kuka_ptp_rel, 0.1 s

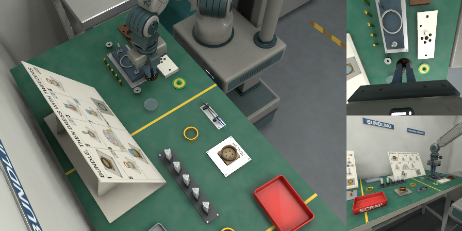R joints -42 4 -24 122 2 54 107, 409 120 74, 0 -1 -100, -100 -1 0, 10. Torso joints 345. Camera 697 757 980, -25 -44 -86, -83 56 -5

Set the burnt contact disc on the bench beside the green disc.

PTP_REL {A1 0.10, A2 1.36, A3 0.35, A4 1.17, A5 0.75, A6 -2.43, A7 -0.29}
GRIP(7.0)
